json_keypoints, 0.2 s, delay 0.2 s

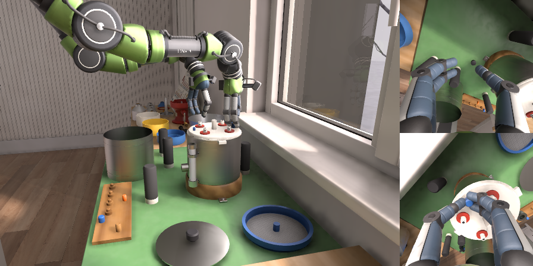R 728 4 212, 2 -9 -100, -56 -83 6, 2, tips 0 -8 145, 12 9 146, -12 12 146. L 657 210 203, 0 0 -100, 44 -90 1, 33, tips 0 25 146, 12 -25 146, -12 -25 147. Base. Camera 450 -850 452, 18 94 -29, 98 -19 -1
{"right": {"points": [725.5, 14.2, 331.1, 733.6, 12.8, 210.9, 721.4, -5.3, 212.3], "thumb": [0.0, -8.5, 144.5], "index": [11.5, 8.7, 146.1], "middle": [-11.5, 12.1, 146.0]}, "left": {"points": [656.1, 211.0, 322.8, 668.2, 186.7, 202.9, 644.8, 234.2, 202.6], "thumb": [0.0, 25.3, 145.9], "index": [11.5, -24.6, 146.2], "middle": [-11.5, -24.9, 146.8]}, "base": [0.0, 0.0, 0.000]}

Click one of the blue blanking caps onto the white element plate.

{"right": {"points": [726.1, 12.9, 337.7, 733.3, 10.5, 217.5, 722.1, -6.0, 218.8], "thumb": [0.0, 9.3, 136.0], "index": [11.5, -6.6, 139.1], "middle": [-11.5, -5.2, 138.0]}, "left": {"points": [657.5, 211.0, 322.1, 669.4, 187.0, 202.2, 646.2, 234.0, 201.9], "thumb": [0.0, 25.2, 145.9], "middle": [-11.5, -24.3, 146.7]}, "base": [0.1, 0.0, 0.000]}
